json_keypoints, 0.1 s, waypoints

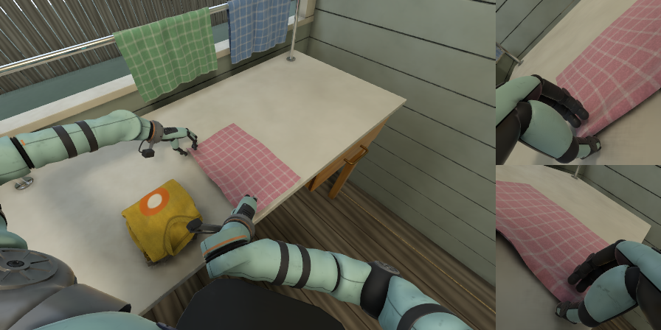R 341 128 862, 24 28 -93, 94 -31 15, 23, tips 12 22 105, 18 57 106, 4 57 105. L 500 362 862, 7 -17 -98, -83 54 -15, 22, tips 13 -22 104, 18 -57 105, 4 -57 105. Base. Head 17 46. Camera 134 27 1361, 57 21 -80, 29 -95 -4
{"right": {"points": [312.5, 94.8, 974.0, 320.9, 134.8, 859.2, 361.1, 121.7, 865.5], "thumb": [12.4, 21.8, 104.9], "index": [17.8, 57.0, 105.6], "middle": [3.5, 57.4, 105.2]}, "left": {"points": [491.8, 382.3, 980.4, 482.4, 373.4, 859.2, 517.2, 350.5, 865.5], "thumb": [12.7, -22.0, 104.4], "index": [17.6, -56.7, 105.3], "middle": [3.6, -56.8, 105.2]}, "base": [0.0, 0.0, 0.000], "head": [0.302, 0.798]}

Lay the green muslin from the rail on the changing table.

{"right": {"points": [306.5, 99.5, 975.5, 308.2, 140.8, 860.1, 356.2, 127.8, 867.1], "thumb": [12.5, 16.8, 104.9], "index": [17.8, 62.0, 105.6], "middle": [3.5, 62.4, 105.2]}, "left": {"points": [482.4, 389.6, 983.6, 469.4, 382.7, 861.9, 511.1, 356.4, 869.1], "thumb": [12.7, -17.0, 104.4], "index": [17.6, -61.7, 105.3], "middle": [3.6, -61.8, 105.2]}, "base": [0.0, -0.1, -0.001], "head": [0.297, 0.795]}
